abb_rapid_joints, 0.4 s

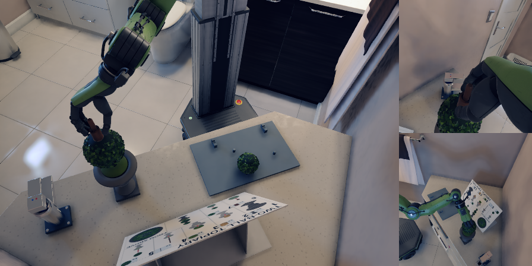R joints 40 49 69 -95 92, 523 -658 356, 35 -16 -92, -39 -92 1, 30, tips 15 24 124, 21 69 125, 4 70 125, -13 70 121. Torso joints 822. Base. Camera 976 -577 896, -52 23 -82, 39 92 1
MoveAbsJ [40.4,49.5,69.4,-95.4,91.7], vmax, fine, tool0;
g_MoveTo 30.3;
Set_thumb [15.2,24.0,124.2];
Set_index [21.4,69.0,125.0];
Set_middle [3.6,69.6,125.2];
Set_ring [-12.8,70.1,121.4];
Set_torso [822.3];
Set_base [0.0,0.0,0.0];

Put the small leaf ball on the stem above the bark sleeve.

MoveAbsJ [40.6,50.1,71.4,-98.2,92.0], vmax, fine, tool0;
g_MoveTo 36.4;
Set_thumb [15.2,19.5,124.2];
Set_index [21.4,74.6,125.0];
Set_middle [3.6,74.9,125.2];
Set_ring [-12.8,75.1,121.4];
Set_base [0.1,0.0,0.0];
